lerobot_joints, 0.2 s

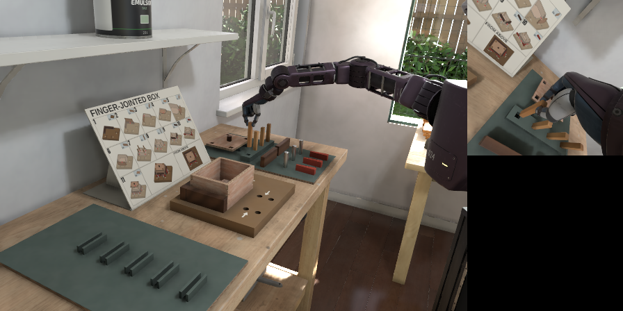R joints 107 74 -115 77 74 -51 39, 529 -515 150, 0 0 -100, 87 -49 0, 3, tips 12 27 104, 13 48 106, 5 37 56, -8 34 51, -18 33 46. Torso joints 709. Base. Camera 614 817 549, -2 -93 -37, -100 0 5
{"j1.pos": 107.2, "j2.pos": 74.3, "j3.pos": -115.4, "j4.pos": 76.6, "j5.pos": 73.8, "j6.pos": -51.4, "j7.pos": 39.4, "grip.pos": 4, "thumb_x.pos": 12.3, "thumb_y.pos": 27.0, "thumb_z.pos": 104.0, "index_x.pos": 13.1, "index_y.pos": 48.1, "index_z.pos": 105.9, "middle_x.pos": 5.4, "middle_y.pos": 36.8, "middle_z.pos": 56.0, "ring_x.pos": -7.9, "ring_y.pos": 33.6, "ring_z.pos": 50.8, "little_x.pos": -17.5, "little_y.pos": 32.9, "little_z.pos": 46.2, "t1.pos": 708.8, "forward.pos": 0.0, "left.pos": 0.0, "turn_left.pos": 0.0}

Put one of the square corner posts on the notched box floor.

{"j1.pos": 115.3, "j2.pos": 72.9, "j3.pos": -115.6, "j4.pos": 77.5, "j5.pos": 75.6, "j6.pos": -59.5, "j7.pos": 38.0, "grip.pos": 1, "thumb_x.pos": 14.4, "thumb_y.pos": 42.0, "thumb_z.pos": 98.7, "index_x.pos": 15.7, "index_y.pos": 32.1, "index_z.pos": 99.7, "middle_x.pos": 5.4, "middle_y.pos": 36.8, "middle_z.pos": 54.0, "ring_x.pos": -8.0, "ring_y.pos": 33.6, "ring_z.pos": 49.2, "little_x.pos": -17.3, "little_y.pos": 32.9, "little_z.pos": 44.8, "t1.pos": 709.1, "forward.pos": -0.1, "left.pos": -0.1, "turn_left.pos": 0.0}
